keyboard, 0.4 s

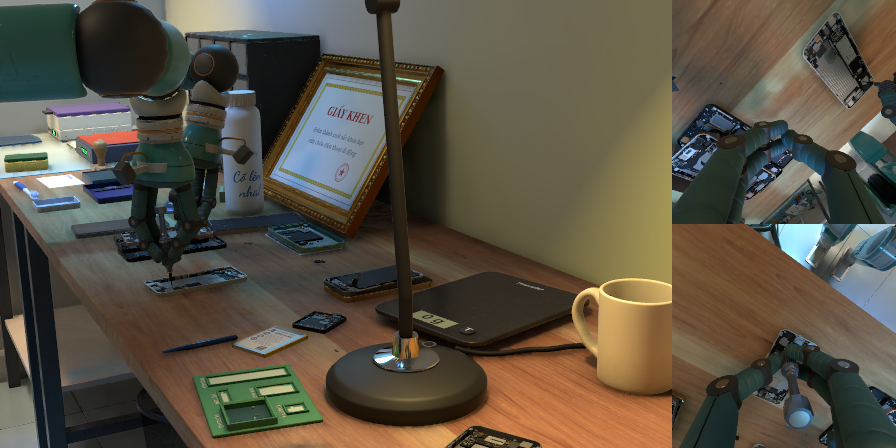R -230 331 1187, 0 100 0, -88 0 48, 4, tips 0 -10 145, 12 9 146, -12 13 145. L -232 335 1341, -20 95 -23, -33 -29 -90, 0, tips 0 6 145, 12 -4 146, -12 -3 146. Base. Camera 391, -1 25 97, 100 2 0

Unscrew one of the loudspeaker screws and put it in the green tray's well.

R> f2 x4 thumb 0 0 1
